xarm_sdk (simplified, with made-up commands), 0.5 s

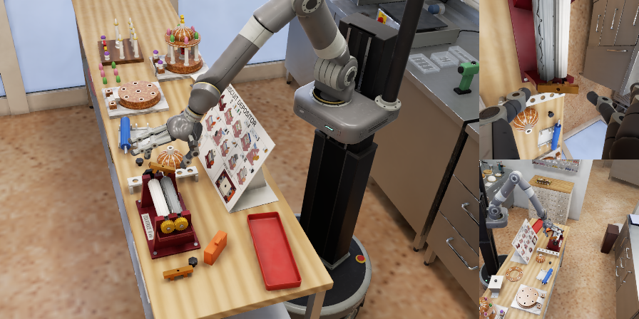R 630 -191 206, 42 -22 -88, 79 -38 47, 108, tips 0 -67 176, 30 124 157, 0 64 178, -30 125 157. Base. Camera 1413 928 1333, -54 -55 -64, -74 67 5
arm.set_servo_cartesian([630.3, -190.8, 206.0, 151.9, 0.7, 63.8])
arm.set_gripper_position(601)
arm.move_thumb(0.0, -66.5, 175.9)
arm.move_index(30.3, 124.4, 156.8)
arm.move_middle(0.0, 64.5, 178.4)
arm.move_ring(-30.3, 124.7, 157.1)
base.move(0.0, 0.0, 0.0)

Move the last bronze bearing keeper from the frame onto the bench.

arm.set_servo_cartesian([643.5, -196.6, 181.2, 153.1, 1.6, 63.4])
arm.set_gripper_position(603)
arm.move_thumb(0.0, -66.9, 175.8)
arm.move_middle(0.0, 64.8, 178.3)
